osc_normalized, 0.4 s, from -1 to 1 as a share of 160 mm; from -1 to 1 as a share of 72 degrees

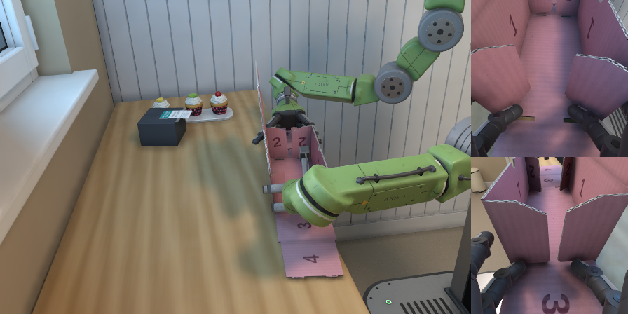R 453 -162 833, 14 92 -38, 99 -15 -2, 126, tips 19 -66 150, 18 92 138, -18 31 149, -18 -37 150. L 490 75 831, -9 -83 -55, -99 11 1, 126, tips 18 74 147, 18 -70 145, -18 -38 145, -18 29 148. Base. Camera 685 813 1326, -8 -88 -46, -99 12 -6

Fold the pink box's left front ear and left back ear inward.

[-0.017, -0.228, 0.207, -0.037, -0.012, 0.009, -1.00, 0.000, 0.000, 0.000, 0.000, 0.019, -0.013, 0.000, 0.000, 0.000, 0.000, 0.008, -0.001, 0.000, 0.000, 0.000, 0.000, 0.000, 0.000, -0.79, 0.000, 0.000, 0.000, 0.000, 0.000, 0.000, 0.000, 0.000, 0.000, 0.000, 0.000, 0.000, 0.000, 0.000, 0.000]
